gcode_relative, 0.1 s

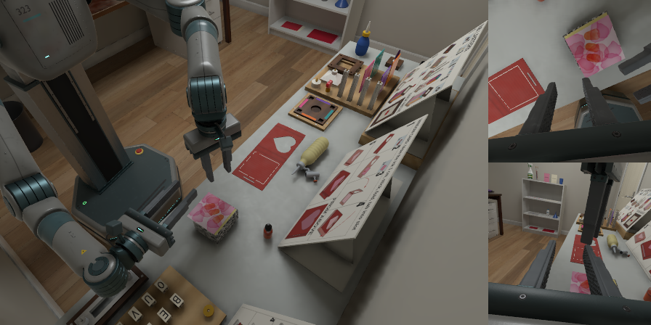R 687 -171 138, -1 100 -9, 100 1 0, 46. L 734 -76 140, 0 0 -100, -42 -91 0, 44. Base. Camera 1051 -450 778, -33 53 -78, 86 51 -2

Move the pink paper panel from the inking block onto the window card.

T1 G91 G1 X4.7 Y-4.4 Z-3.0 A-2.0 B0.1 C-0.2 S46.3
T2 G91 G1 X-0.5 Y-1.0 Z-1.1 A-1.4 B-0.8 C1.5 S43.6
